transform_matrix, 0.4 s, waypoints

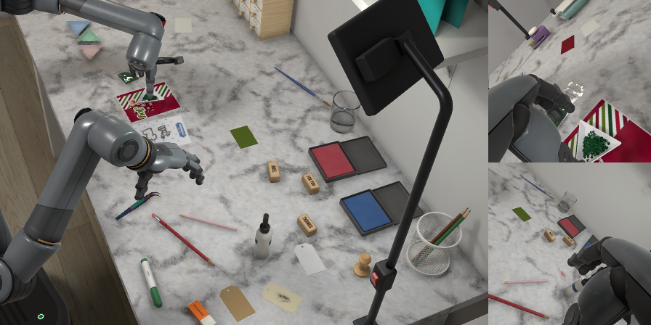R 385 -478 1076, 0 0 -100, 100 0 0, 96, tips 17 -13 122, 29 106 124, 6 107 125, -18 107 121. L 617 -2 873, 0 0 -100, -39 -92 0, 68, tips 17 -5 124, 27 -89 125, 6 -89 125, -16 -89 121. Camera -95 -1312 2213, 42 52 -74, 81 -59 5
right matrix: 0.001 1.000 0.000 0.385 1.000 -0.001 0.000 -0.478 0.000 0.000 -1.000 1.076; gripper: 0.096; thumb: 0.017 -0.013 0.122; index: 0.029 0.106 0.124; middle: 0.006 0.107 0.125; ring: -0.018 0.107 0.121
left matrix: 0.922 -0.388 -0.001 0.617 -0.388 -0.922 0.003 -0.002 -0.002 -0.002 -1.000 0.873; gripper: 0.068; thumb: 0.017 -0.005 0.124; index: 0.027 -0.089 0.125; middle: 0.006 -0.089 0.125; ring: -0.016 -0.089 0.121

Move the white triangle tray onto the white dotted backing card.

left matrix: 0.922 -0.388 0.004 0.622 -0.388 -0.921 0.011 0.002 -0.001 -0.012 -1.000 0.824; gripper: 0.069; thumb: 0.017 -0.004 0.124; middle: 0.006 -0.090 0.125; ring: -0.017 -0.089 0.121
